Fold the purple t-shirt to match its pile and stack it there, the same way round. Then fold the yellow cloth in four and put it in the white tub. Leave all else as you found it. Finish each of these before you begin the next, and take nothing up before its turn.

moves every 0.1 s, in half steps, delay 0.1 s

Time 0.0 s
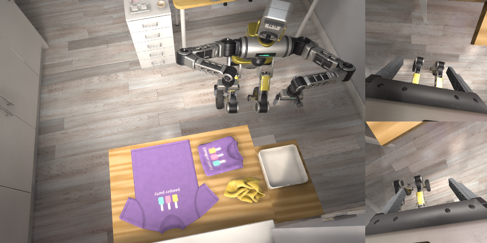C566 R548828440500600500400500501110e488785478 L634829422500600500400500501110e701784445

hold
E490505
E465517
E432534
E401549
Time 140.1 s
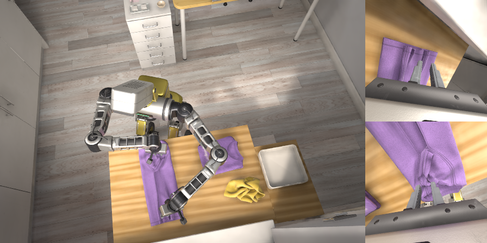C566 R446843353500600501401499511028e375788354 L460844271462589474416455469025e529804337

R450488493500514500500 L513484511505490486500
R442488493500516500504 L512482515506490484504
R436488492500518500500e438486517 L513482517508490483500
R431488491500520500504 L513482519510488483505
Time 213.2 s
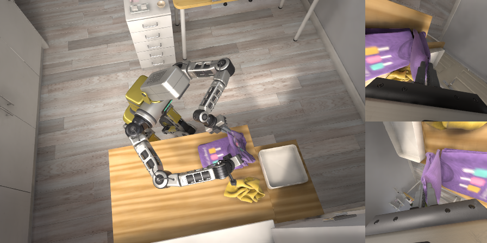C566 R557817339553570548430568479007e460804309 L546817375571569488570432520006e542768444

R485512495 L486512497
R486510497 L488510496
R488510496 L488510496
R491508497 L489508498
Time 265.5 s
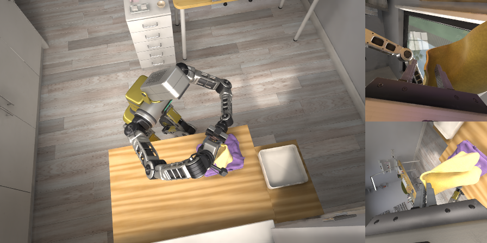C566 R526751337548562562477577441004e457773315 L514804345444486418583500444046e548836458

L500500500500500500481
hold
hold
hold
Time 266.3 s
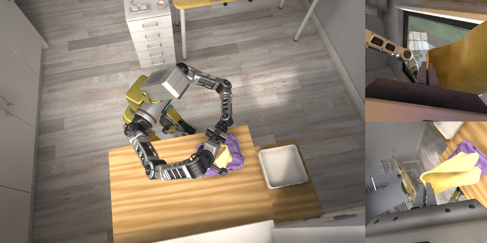C566 R526751337548562562477577441004e457773315 L514804345444486418583500444003e548836458

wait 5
R499500498501502502500 L504500507503500498500
R496500498503504505500 L510498512505500497500
R496500498505506508500 L514496517508500495500
R495500496505508511500 L519496521510500493500
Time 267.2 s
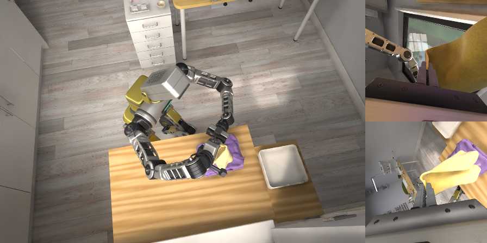C566 R526751337547562563472578444004e456773315 L516804347444491418583500444003e550833460

R492500495507512514500 L522492526513500491500
R492498495509514518500 L524490530515502490500
R491498494510516520500 L526488533517500486500e517442534
R490500495510518522500 L526486536519500485500e516436535
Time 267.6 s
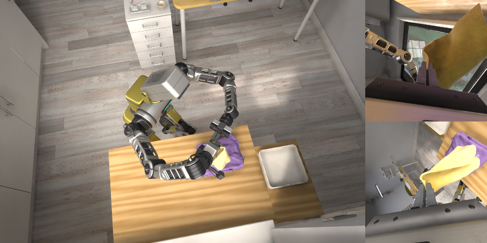C566 R524751335545564562457576452004e456771316 L521802354444504417583500444003e553823467

R487500494511520524500 L522484534522500486500
R487500494514520525500 L520482530522500486500
R488500496513520523500 L519478528522498486500
R487498499511522521500 L516476528522498486500
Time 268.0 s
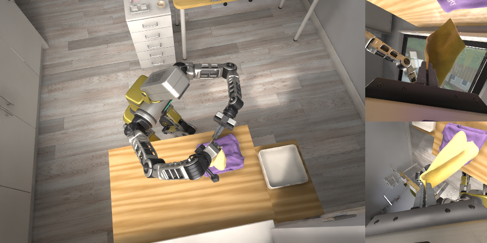C566 R522751334543567561438571466004e455770316 L526797361446524419583500444003e555810473

R486498500510522522500 L515476526522500486500
R487500499511522524500 L514474525519500485500
R487500499513520523500 L512472526519498485500
R486500500511520521500 L511472524522498486500
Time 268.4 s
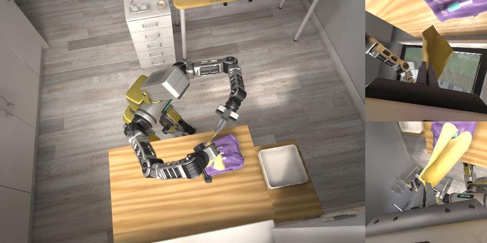C566 R519751334541569560422560483004e453769315 L529792367450541424583500445003e555799474

R486500500510522522500 L511474524522500486500
R487502502510522522500 L508474523522500486500
R485504503511522521500 L509472525522498486500
R482506502510522520500 L508472523522498486500
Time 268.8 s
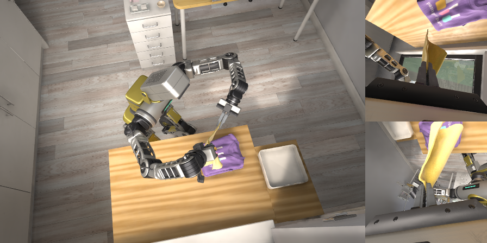C566 R515751335539571558411546504004e451769314 L531785373457560433584500446003e554789472

R482510505509522521500 L508472523520500487500
R483514506510522522500e478504488 L508472523520500487500
R483518506510524522500 L507472522522500486500
R483518506511524521500 L506474520521498484500
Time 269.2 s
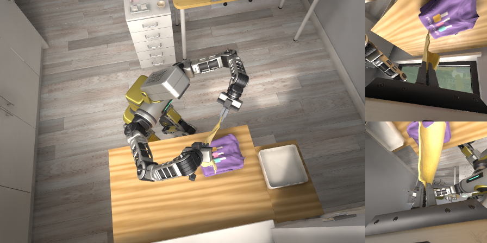C566 R511754336537574556407530522004e447770311 L533779378464574444584500446003e551779469

R484522508511522521500 L504476521522498486500
R484526508509522521500 L504476521520500487500
R484528508508522519500 L502476518520500487500
R487530509509520518500 L501480516518500488500
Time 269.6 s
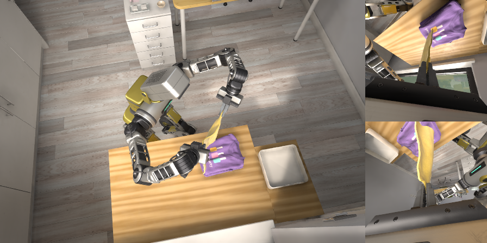C566 R507760338536575555409514539004e442774308 L533774382472585456584500446003e547771465

R488532508508518516500 L500482514517500489500
R488532508507516514500 L502484513513500491500
R491528508505514511500 L499488510512500492500
R493524507504512509500 L501490509510500493500
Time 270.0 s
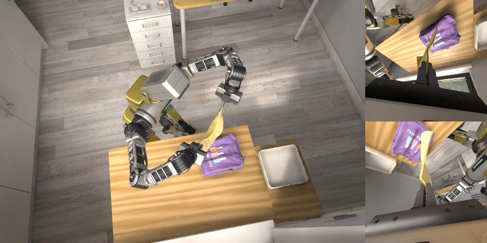C566 R505766339535576555413504549004e438778305 L533771385477591464584500446003e544765461

R493518504504508507500 L500492507508500495500
R495514503503506505500 L501494504505500497500
R498508501502504503500 L500498500503500498500
L500498500
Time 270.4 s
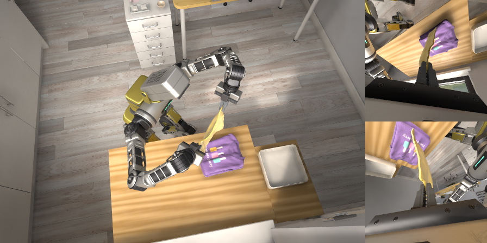C566 R504769340534576555415500553004e436779304 L534769386480593469584500446003e542763459

hold
hold
hold
hold
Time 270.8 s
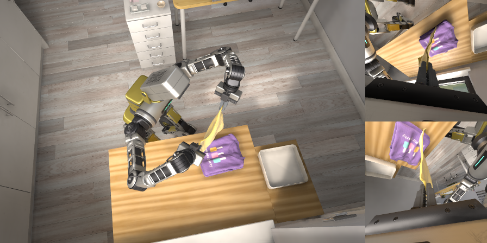C566 R504769340534576555415500553004e436780304 L533769386480593469584500446003e542763459

hold
hold
hold
hold
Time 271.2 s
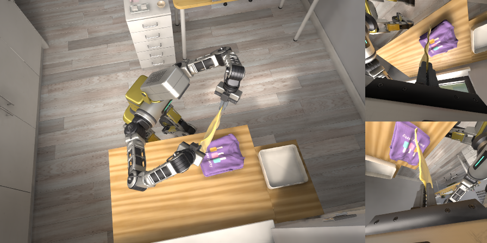C566 R504769340534576555415500553004e436779304 L533769386480593469584500446003e542763459

hold
hold
hold
hold
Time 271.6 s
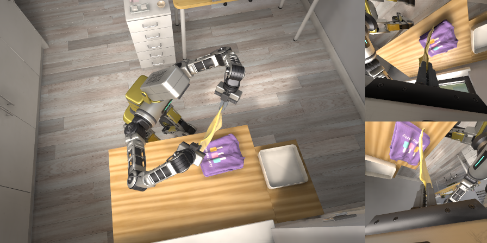C566 R504769340534576555415500553004e436779304 L533769386480593469584500446003e542763459

hold
hold
hold
hold
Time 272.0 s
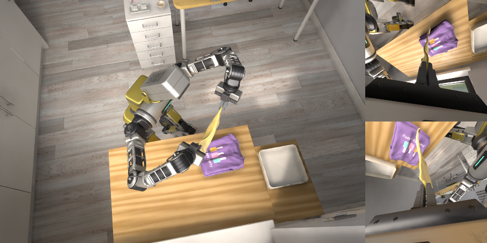C566 R504769340534576555415500553004e436779304 L533769386480593469584500446003e542763459

hold
hold
hold
hold
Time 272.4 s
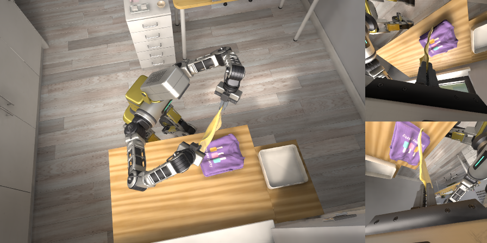C566 R504769340534576555415500553004e436779304 L533769386480593469584500446003e542763459

hold
hold
hold
hold
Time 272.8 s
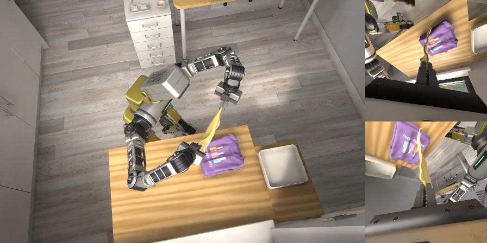C566 R504769340534576555415500553004e436779304 L533769386480593469584500446003e542763459

B500500497
B500500489
B500500478
B500500467
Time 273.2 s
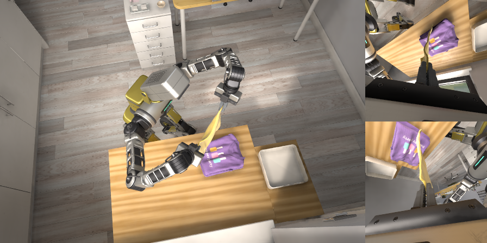C566 R500769337537576553418500557004e432779304 L532769381478593470582500442003e543763456

R499500498 L499500498 B500500457
B500500448
B500500440
R497500500500502500500 B500500434
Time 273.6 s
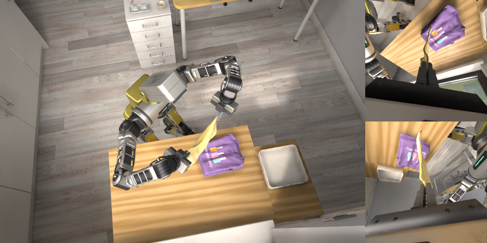C566 R487769330544576548427500568004e413780307 L524769369474593473573500432003e547763440

B500500429
L499500499 B500500425
B500500422
B500500422
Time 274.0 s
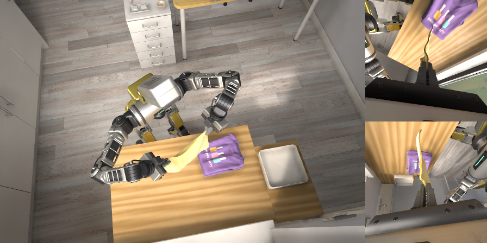C566 R461769321555576534447500585004e387780316 L507769349468593481553500415003e547763415

B500500423
B500500426
B500500430
B500500436
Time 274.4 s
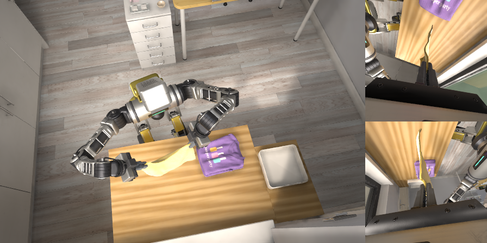C566 R439769319560576523465500594004e363780332 L490769338465593487535500406003e542763392

B500500443
B500500451
L501500502 B500500460
R502500498 B500500470
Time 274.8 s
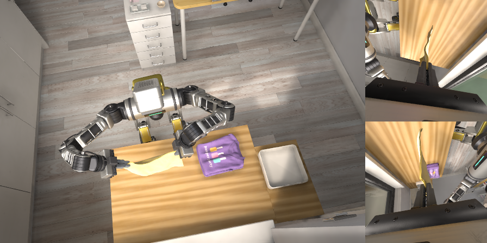C566 R422769321563576513481500598004e349780345 L475769331464593493519500402003e535763377

B500500481
hold
R502500500 L502500500
hold
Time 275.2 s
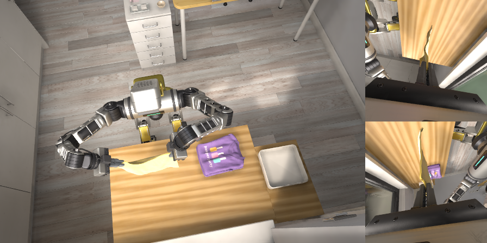C566 R420769321564576511483500598004e347780348 L473769330463593494517500402003e534763374

hold
L500500500
hold
hold
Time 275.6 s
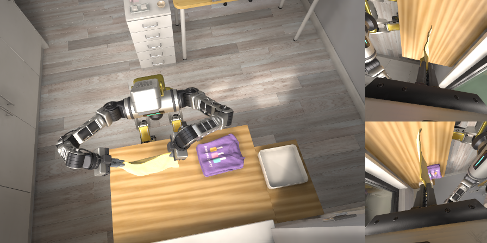C566 R420769321564576511483500598004e347780347 L473769331463593494517500402003e534763374

hold
hold
hold
hold
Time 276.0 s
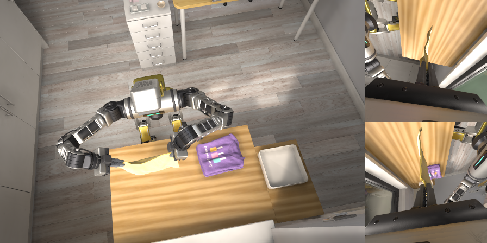C566 R420769321564576511483500598004e347780348 L473769331463593494517500402003e534763374

hold
hold
hold
hold
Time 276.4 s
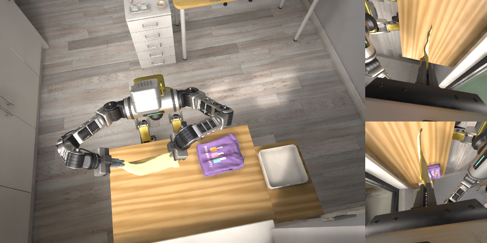C566 R420769321564576511483500598004e347780348 L473769331463593494517500402003e534763374

hold
hold
hold
R499506504 L499506504
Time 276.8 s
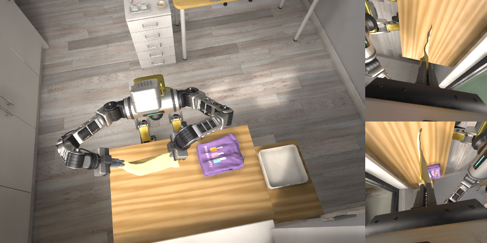C566 R420769321564576511483500598004e347780348 L473769331463593494517500402003e534763374

R499512508 L499512508
R496516512 L500516512
R495522515 L499522516
R493528517 L501528518
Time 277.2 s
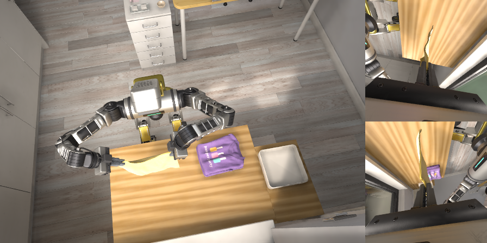C566 R419774324564576511483500598004e344782349 L473774334463593494517500402003e537765374

R493534517 L499534520500500500500
R495540517 L499540520
R495546519 L501546520
R495550515502500500500 L499550516502500500500
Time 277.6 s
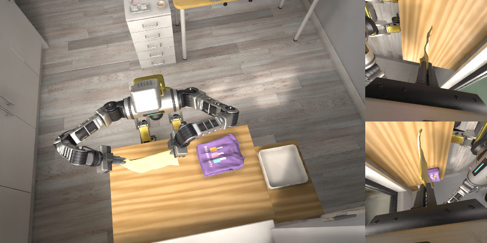C566 R418783328564576511483500599004e338788352 L473783338463593493518500402003e543770376

R496552512504500503500 L498552514504500501500
R497556508508500503500 L500556510508500501500
R499556506512500502500 L501558506510500502500
R500552500514500502500 L500554502512500502500
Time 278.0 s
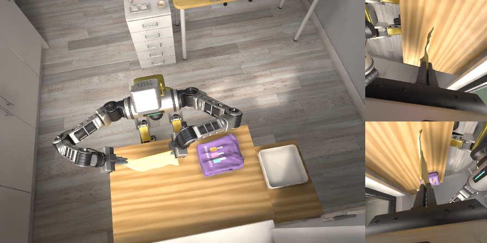C566 R418794330563576516482494598004e334793354 L473794340462593498518505402003e547776376

R501546492514500502500 L501548496514502502500e505522493
R502540476516500503500 L504542478518500503500e498520488
R505536458518500503500 L506536461520500503500
R508534451518500503500 L508534451518500503500
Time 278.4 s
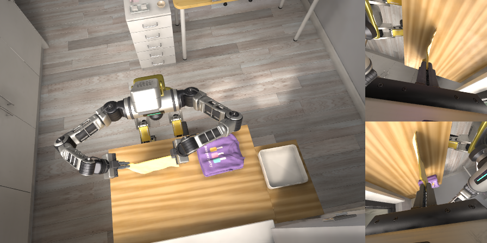C566 R418803325561575525482482597004e336797351 L473803335460591509518518403003e546781373

R508534451515500505500e531502471 L508534449516500503500
R507534455513502504500e529502474 L510534453514500502500
R507534457510502502500e524508480 L507536457510500502500
R507536459508500501500 L507536459508500501500
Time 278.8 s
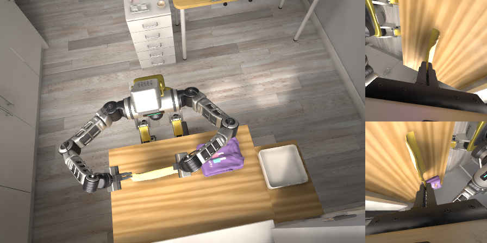C566 R420810314560574532483472595004e343798346 L475811325459589519517528406003e542785367

R507536459508500501500 L507536459508500501500
R507538459508500501500 L509536459508500501500
R507538459508500501500 L507538459508500501500
R506538461506502503500 L507538459506500501500
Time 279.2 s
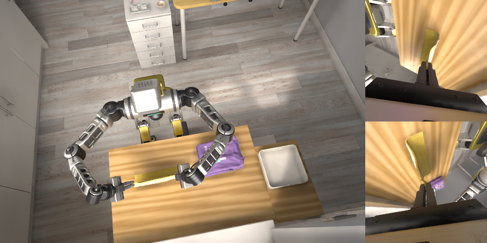C566 R422820304559572537483466592004e349801341 L477820314457587525516535408003e536790362

R506538461504502503500 L506538461
R506538461504500501500 L506540461502500500500
R506538461 L506540461
R506538461502500500500 L506538461504500501500
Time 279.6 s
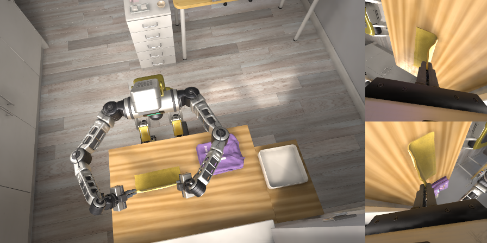C566 R423828296558571539483463592004e357804337 L479829306457586527516536408003e530794357

R506538462 L506536462
R505534466 L506534464
R505530468 L505530468
R505526472 L505526472
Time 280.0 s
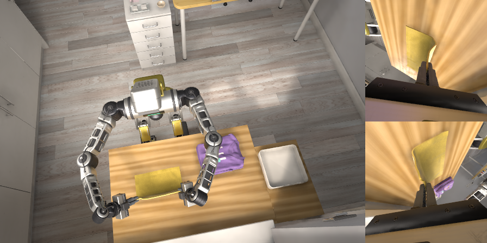C566 R425835289558571539483463591004e365805333 L480835299457586527516537409003e521797353

R504524474 L504524474
R504520478 L504520478
R503516482 L503516482
R502512486 L502514486
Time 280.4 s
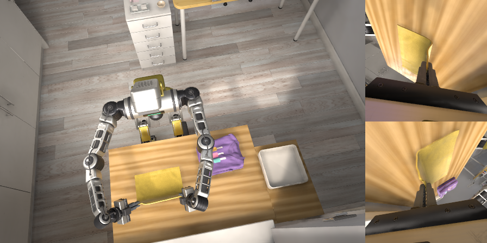C566 R426839284558571539483463591004e373806331 L481840294457586527516537409003e511799351

R502508490502500502500 L502510490
R501504496
hold
R500500500
